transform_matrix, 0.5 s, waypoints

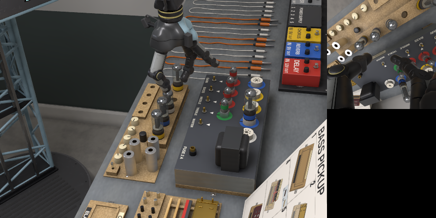R 700 231 160, 1 0 -100, 1 100 0, 41, tips 0 -33 176, 30 124 157, 0 31 178, -30 119 162. Camera 1507 -495 867, -62 52 -59, 68 73 -7
matrix: -1.000 0.009 0.007 0.700 0.009 1.000 0.004 0.231 -0.007 0.004 -1.000 0.160; gripper: 0.041; thumb: 0.000 -0.033 0.176; index: 0.030 0.124 0.157; middle: 0.000 0.031 0.178; ring: -0.030 0.119 0.162

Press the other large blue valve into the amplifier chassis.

matrix: -0.997 0.082 -0.002 0.665 0.082 0.997 0.000 0.210 0.002 0.000 -1.000 0.127; thumb: 0.000 -0.033 0.175; ring: -0.030 0.121 0.159
